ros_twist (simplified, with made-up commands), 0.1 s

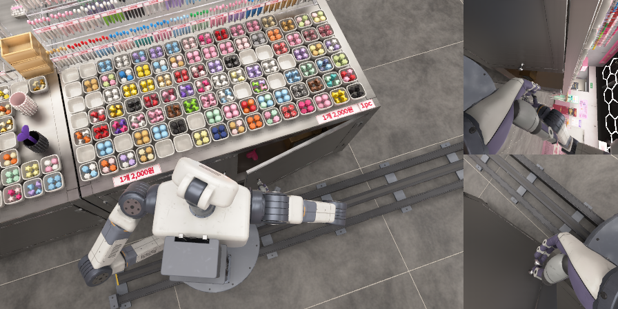R 279 -218 364, 82 15 -56, -42 -51 -75, 17, tips 15 30 124, 24 62 125, 6 62 125, -10 43 56, -22 42 51. L 133 5 525, 25 -89 38, -83 0 55, 96, tips 15 12 123, 21 -106 124, 4 -106 125, -13 -107 122, -28 -104 102. Base. Camera -147 -104 1992, 33 2 -94, 6 -100 0

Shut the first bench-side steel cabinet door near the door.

right_twist: {linear: {x: 0.134, y: 0.081, z: 0.004}, angular: {x: 0.00, y: 0.02, z: -0.26}}
right_gripper: {position: 0.003}
right_thumb: {thumb_x: 0.000, thumb_y: 0.000, thumb_z: 0.000}
right_index: {index_x: 0.000, index_y: 0.000, index_z: 0.000}
right_middle: {middle_x: 0.000, middle_y: 0.000, middle_z: 0.000}
right_ring: {ring_x: 0.000, ring_y: 0.000, ring_z: 0.000}
right_little: {little_x: 0.000, little_y: 0.000, little_z: 0.000}
left_twist: {linear: {x: 0.000, y: 0.000, z: 0.000}, angular: {x: 0.00, y: 0.00, z: 0.00}}
left_gripper: {position: 0.096}
left_thumb: {thumb_x: 0.000, thumb_y: 0.000, thumb_z: 0.000}
left_index: {index_x: 0.000, index_y: 0.000, index_z: 0.000}
left_middle: {middle_x: 0.000, middle_y: 0.000, middle_z: 0.000}
left_ring: {ring_x: 0.000, ring_y: 0.000, ring_z: 0.000}
left_little: {little_x: 0.000, little_y: 0.000, little_z: 0.000}
cmd_vel: {linear: {x: 0.000, y: 0.000}, angular: {z: 0.00}}
